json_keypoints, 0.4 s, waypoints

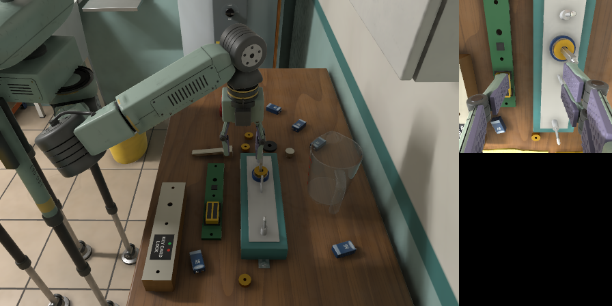R 690 -145 161, 1 0 -100, 100 9 1, 60. Base. Camera 730 -742 702, -9 73 -68, 99 10 -2
{"arm": {"points": [689.1, -144.6, 280.9, 649.9, -148.4, 160.7, 729.8, -141.3, 161.1]}, "base": [0.0, 0.0, 0.000]}

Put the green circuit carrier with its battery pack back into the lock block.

{"arm": {"points": [620.6, -180.4, 172.3, 580.7, -183.8, 52.3, 660.6, -176.7, 52.3]}, "base": [0.1, 0.0, 0.000]}
